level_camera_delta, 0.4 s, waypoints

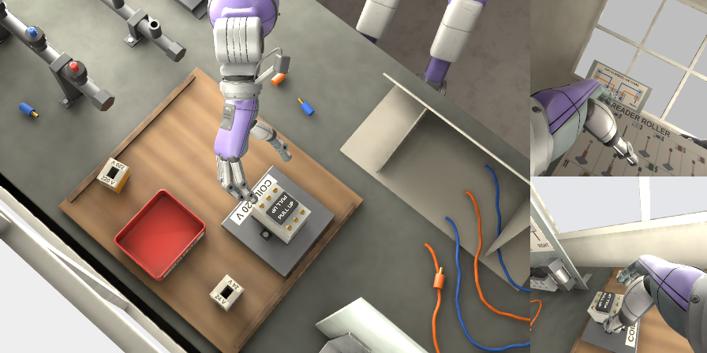R 54 964 310, 56 70 -44, -63 1 -78, 76, tips 15 2 124, 21 93 126, 4 93 125, -12 94 122. L 597 853 356, -95 30 -7, 5 37 93, 96, tips 15 12 123, 21 -106 124, 4 -106 125, -13 -107 122. Base. Camera 1125, 5 95 30, 100 -5 0

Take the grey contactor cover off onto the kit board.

R500509478505501509502t500498500i500500500m500500500r500500500 L500500500
